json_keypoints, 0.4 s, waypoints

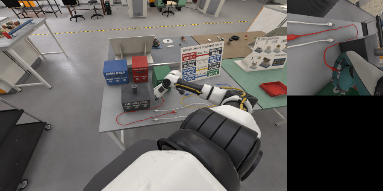R 360 -448 902, 32 -31 -90, 4 95 -31, 2, tips 17 35 106, 21 57 108, 6 45 63, -10 43 56, -22 42 51. Base. Head -38 52. Camera 50 -53 1536, 48 -38 -79, -62 -79 0
{"arm": {"points": [321.7, -411.2, 1009.1, 359.8, -458.5, 905.0, 360.7, -437.9, 898.3], "thumb": [16.9, 34.5, 105.7], "index": [21.0, 57.3, 107.9], "middle": [6.5, 45.0, 62.8], "ring": [-10.1, 42.7, 55.6], "little": [-22.0, 42.0, 50.8]}, "base": [0.0, 0.0, 0.000], "head": [-0.665, 0.907]}

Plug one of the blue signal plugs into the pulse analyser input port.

{"arm": {"points": [302.4, -433.4, 991.3, 360.2, -447.4, 886.6, 357.3, -427.8, 884.3], "thumb": [19.1, 38.5, 103.2], "index": [19.9, 50.4, 104.1], "middle": [6.5, 45.1, 62.8], "ring": [-10.2, 43.3, 55.4], "little": [-21.4, 41.3, 51.1]}, "base": [0.1, 0.1, 0.000]}
